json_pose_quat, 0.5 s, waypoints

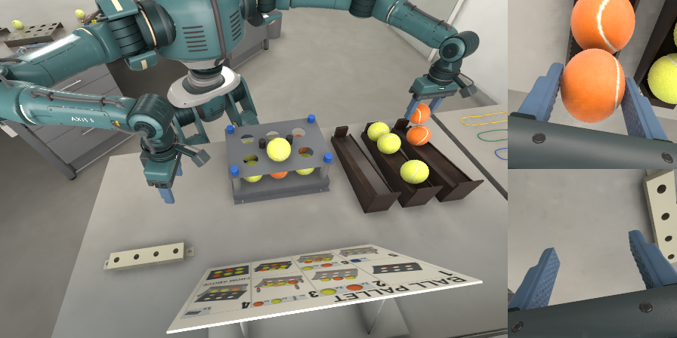R 399 -303 161, -8 -12 -99, 80 -60 0, 70. L 571 447 107, 0 0 -100, -46 -89 0, 56. Base. Camera 791 -307 626, -53 31 -79, 57 82 -6
{"right": {"position": [0.399, -0.303, 0.161], "rotation": [0.033, 0.893, 0.444, -0.063], "gripper": 0.070}, "left": {"position": [0.571, 0.447, 0.107], "rotation": [0.001, -0.972, 0.235, -0.002], "gripper": 0.056}, "base": [0.000, 0.000, 0.000]}

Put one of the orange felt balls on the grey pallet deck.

{"right": {"position": [0.399, -0.303, 0.162]}, "left": {"position": [0.556, 0.399, 0.214], "rotation": [-0.001, -0.957, 0.289, -0.001], "gripper": 0.055}}
